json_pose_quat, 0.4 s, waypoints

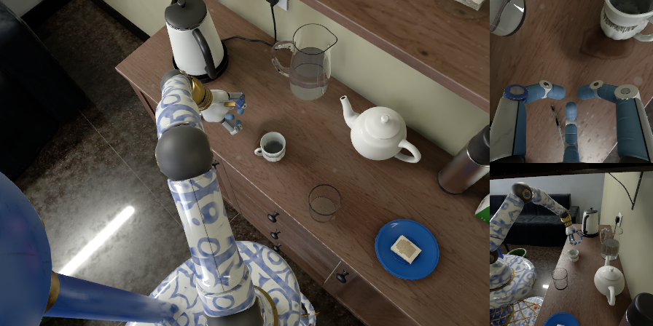R 440 382 41, 41 -27 -87, -90 -2 -43, 20, tips 0 -18 132, 16 9 132, -16 9 132. Camera 108 -91 1022, 23 34 -91, 68 -72 -10
{"arm": {"position": [0.440, 0.382, 0.041], "rotation": [0.056, -0.669, 0.697, -0.251], "gripper": 0.020, "thumb": [0.000, -0.018, 0.132], "index": [0.016, 0.009, 0.132], "middle": [-0.016, 0.009, 0.132]}}

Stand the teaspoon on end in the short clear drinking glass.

{"arm": {"position": [0.440, 0.432, 0.039], "rotation": [0.117, -0.468, 0.846, -0.228]}}
